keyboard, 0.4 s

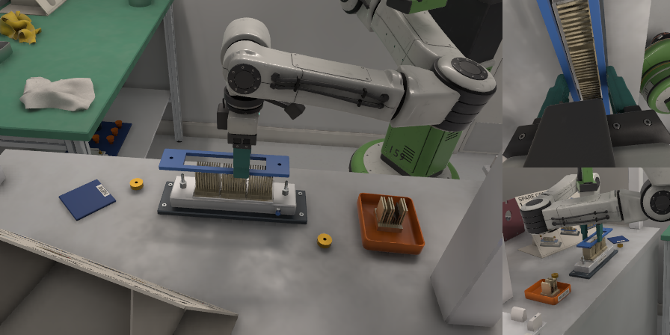R 4 488 594, 0 100 0, 5 0 100, 55. Base. Camera 608, 3 65 76, 100 -4 0

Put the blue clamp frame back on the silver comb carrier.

> a1 f7 x10
